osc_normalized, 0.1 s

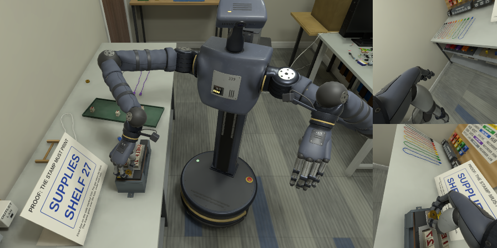R 583 -212 923, -2 1 -100, 98 -19 -2, 16, tips 15 31 124, 24 62 125, 6 62 125, -10 42 56, -22 42 51. L 460 338 1114, 0 0 -100, -100 0 0, 96, tips 15 12 123, 21 -106 124, 4 -106 125, -12 -107 122, -28 -104 102. Base. Camera 998 241 1690, -66 -32 -67, -44 90 0

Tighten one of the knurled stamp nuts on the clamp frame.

[0.000, 0.002, -0.006, -0.002, 0.010, -0.317, 0.99, 0.000, 0.000, 0.000, 0.000, 0.000, 0.000, 0.000, 0.000, 0.000, 0.000, 0.000, 0.000, 0.000, 0.000, 0.000, 0.000, 0.000, 0.000, 0.000, 0.000, 0.000, -1.00, 0.000, 0.000, 0.000, 0.000, 0.000, 0.000, 0.000, 0.000, 0.000, 0.000, 0.000, 0.000, 0.000, 0.000, 0.000, 0.000, 0.000, 0.000]
